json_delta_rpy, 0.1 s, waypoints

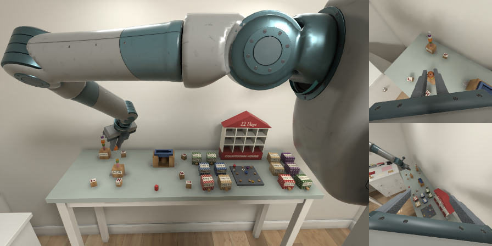R 541 -32 598, 23 72 -65, 91 -40 -13, 128. L 433 726 169, 32 43 -84, 81 -59 0, 22. Base. Camera -265 318 662, 90 11 -43, 13 -99 4

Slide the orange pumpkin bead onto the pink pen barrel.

{"right": {"position": {"x": 0.1, "y": 0.0, "z": 0.0}, "rotation": {"roll": 0.1, "pitch": -0.1, "yaw": 0.0}}, "left": {"position": {"x": -1.6, "y": -1.7, "z": -4.3}, "grip": 0.16}}
